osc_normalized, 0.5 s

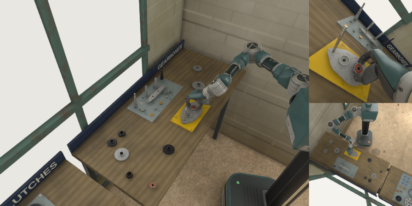R 524 -222 45, -1 -3 -100, 94 -34 0, 42, tips 15 19 124, 23 75 125, 6 77 126, -10 41 64, -22 39 58. Base. Camera 592 754 1091, 11 -67 -73, -99 -17 0

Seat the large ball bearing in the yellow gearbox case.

[0.002, -0.003, 0.037, 0.031, -0.007, 0.008, 0.14, 0.000, 0.000, 0.000, 0.000, 0.000, 0.000, 0.000, 0.000, 0.000, 0.000, -0.005, 0.006, 0.000, 0.000, 0.000, 0.000, 0.000, 0.000]
